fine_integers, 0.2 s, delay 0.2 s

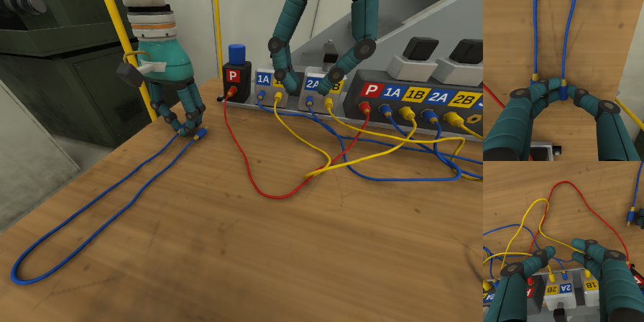R 437 -91 123, -1 0 -100, 41 91 0, 25, tips 0 -21 145, 12 20 146, -12 20 147. L 497 122 16, 0 0 -100, 35 93 0, 7, tips 0 12 144, 12 -11 146, -12 -12 146. Base. Head 0 43. Camera 191 0 203, 73 0 -68, 0 -100 0
43680,-9133,12285,-6625,-30640,20,2451,0,-2121,14528,1151,2041,14632,-1152,2039,14676,49681,12160,1605,5666,30884,-20,650,0,1243,14436,1151,-1051,14601,-1151,-1184,14610,0,0,0,6,7508

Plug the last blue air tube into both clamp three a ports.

44138,-7311,12044,-6626,-30641,21,2474,0,-2144,14535,1152,1983,14628,-1152,2006,14668,49576,12408,4091,5655,30922,22,0,0,-1350,12900,1151,1004,13621,-1152,1015,13517,8,0,0,19,7496
